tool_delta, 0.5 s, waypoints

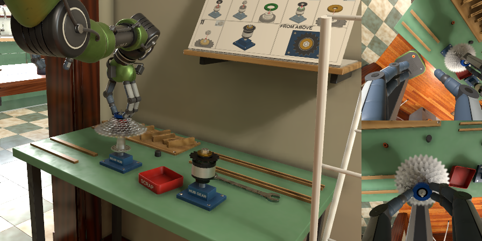R -157 276 1005, 1 100 -1, 83 -1 -55, 32, tips 0 -25 145, 12 23 147, -12 24 147. L -344 150 1004, 0 100 0, 100 0 5, 50, tips 0 34 145, 12 -33 147, -12 -33 146. Base. Camera 435, 1 28 96, 100 -5 0

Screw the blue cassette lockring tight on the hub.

R501499499502500593499t500499500i500501500m500501500 L500500500500500500501t500500500i500499500m500499500 B500500500
